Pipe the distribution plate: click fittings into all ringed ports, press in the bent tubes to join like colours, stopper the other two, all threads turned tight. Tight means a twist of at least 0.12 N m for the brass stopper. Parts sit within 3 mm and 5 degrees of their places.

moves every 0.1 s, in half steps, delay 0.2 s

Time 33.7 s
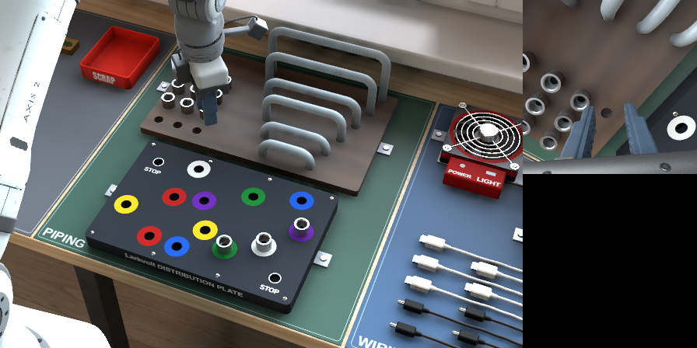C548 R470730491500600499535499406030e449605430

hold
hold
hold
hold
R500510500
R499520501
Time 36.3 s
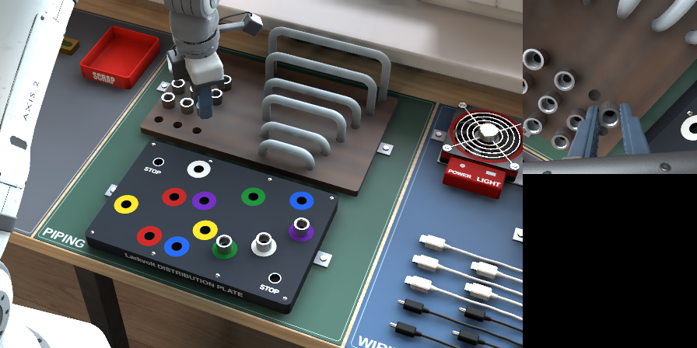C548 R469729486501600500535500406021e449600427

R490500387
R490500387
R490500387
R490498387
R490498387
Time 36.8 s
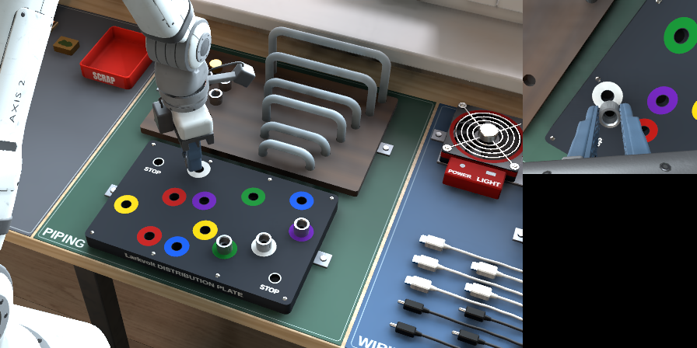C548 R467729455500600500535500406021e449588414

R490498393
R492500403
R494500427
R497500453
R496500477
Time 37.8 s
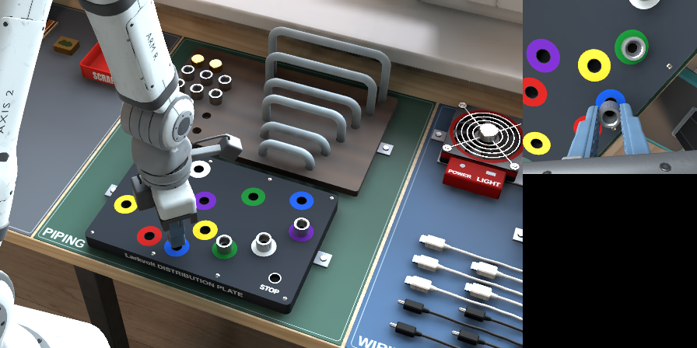C548 R464729425500600500535500406021e452581403

R499512499
R500512500
R500510500
R500508500
R500504500
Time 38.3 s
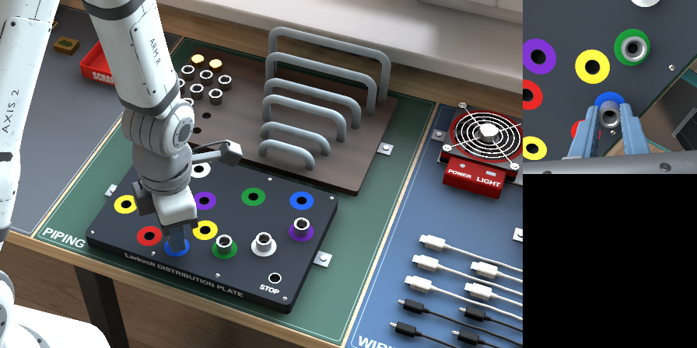C548 R464732425500600500535500406021e453583405

hold
hold
R500510500
R500518500
R500522500
R500526500
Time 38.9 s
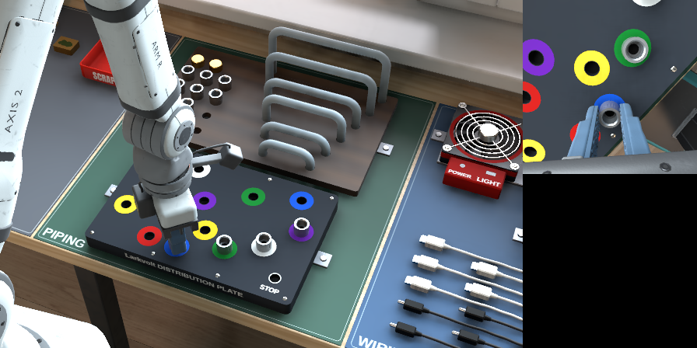C548 R464733425500600500535500406021e454584407

R500528500
R500526500
R500518500
R500510500
R500506500
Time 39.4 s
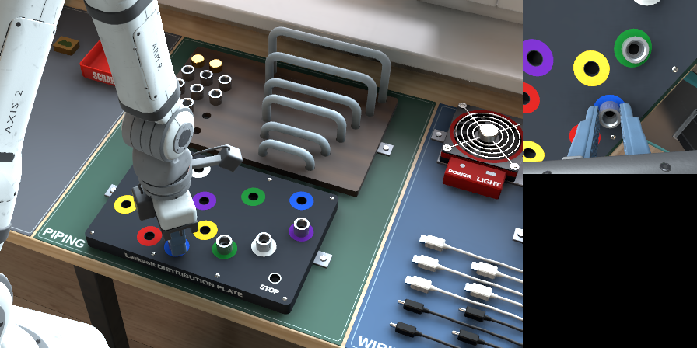C548 R464734425500600500535500406021e454584407

R500504500500498500510
R500504500500498500509
hold
hold
R500498500500500500500
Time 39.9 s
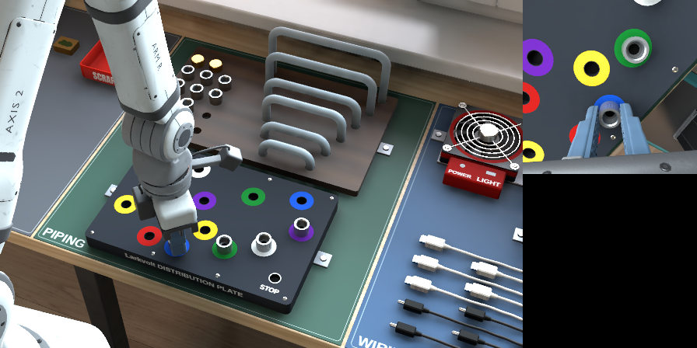C548 R464734425500600500536500407029e454584407

R500486500
R500474500
R500458503
R499448513
R499448540
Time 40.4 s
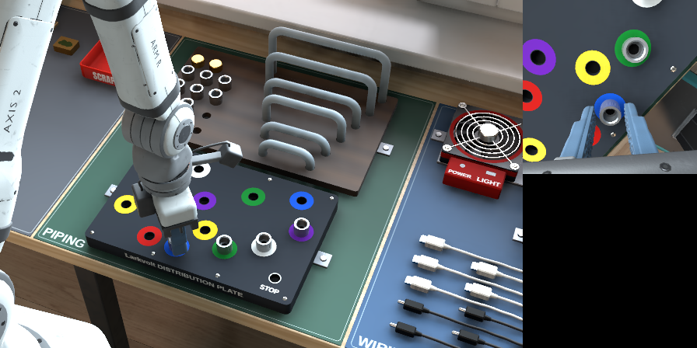C548 R464730425500600500536500407030e451580403

R498460569
R498484593
R497506606
R497518612
R497520612
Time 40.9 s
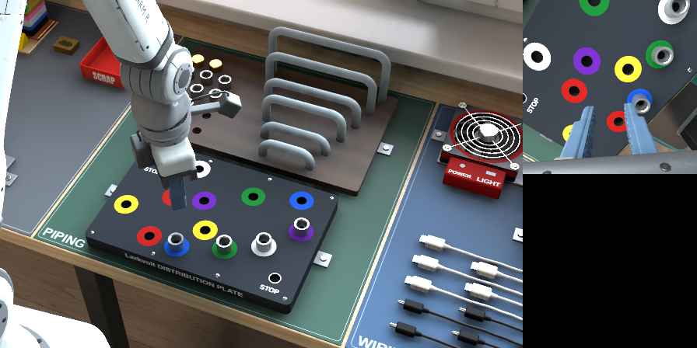C548 R464721442500600500536500407030e446580405

R497520609
R497518609
R497518612
R497518612
R497518606
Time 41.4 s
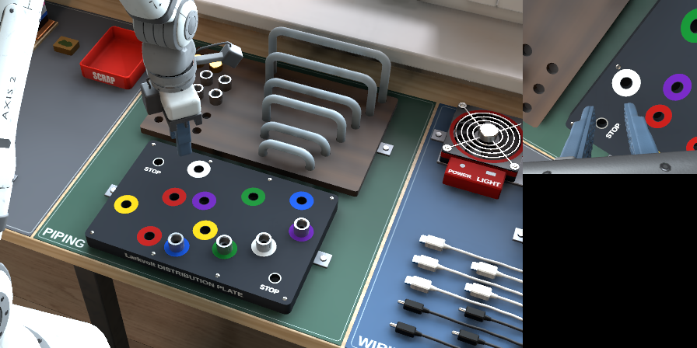C548 R463726472500600499536499407030e445594422

R498516596
R498512572
R499508545
R499504521
hold
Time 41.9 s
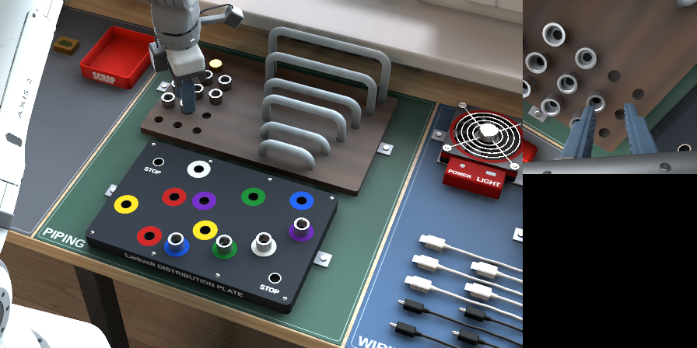C548 R462730497500600499536499407030e444607433

hold
hold
hold
R500510500
R499520499
R499524499
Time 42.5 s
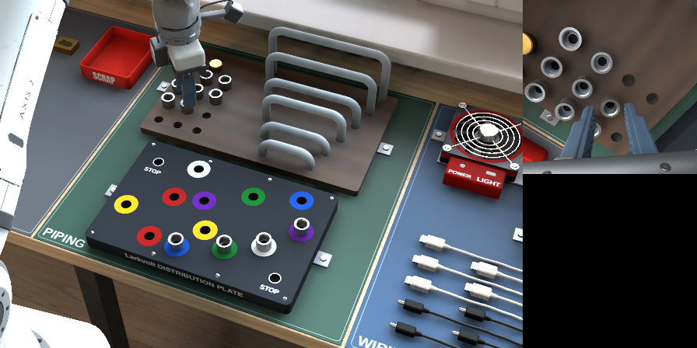C548 R462731499500600500536500407030e444608434

R501520499
R501512499
R500506500
hold
hold
